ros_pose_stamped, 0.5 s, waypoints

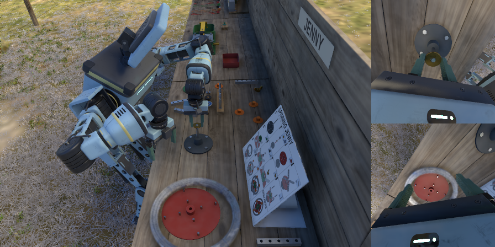R 399 -330 1075, 0 0 -100, 34 94 0, 110. L 440 -45 983, 0 -1 -100, -96 -27 0, 39. Base. Camera 808 -1012 1811, -32 72 -62, 94 34 -8
right_pose: {position: {x: 0.3993, y: -0.3302, z: 1.0750}, orientation: {x: -0.172, y: -0.985, z: 0.002, w: 0.000}}
right_gripper: {position: 0.1100}
left_pose: {position: {x: 0.4396, y: -0.0448, z: 0.9832}, orientation: {x: 0.796, y: -0.605, z: 0.004, w: 0.004}}
left_gripper: {position: 0.0388}
base: {forward: 0.0000, left: 0.0000, turn_left: 0.000}

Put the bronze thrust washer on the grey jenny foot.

right_pose: {position: {x: 0.3992, y: -0.3300, z: 1.0751}, orientation: {x: -0.172, y: -0.985, z: 0.002, w: 0.000}}
left_pose: {position: {x: 0.4395, y: -0.0450, z: 0.9418}, orientation: {x: 0.796, y: -0.605, z: 0.004, w: 0.003}}
left_gripper: {position: 0.0291}
base: {forward: -0.0002, left: 0.0000, turn_left: 0.000}
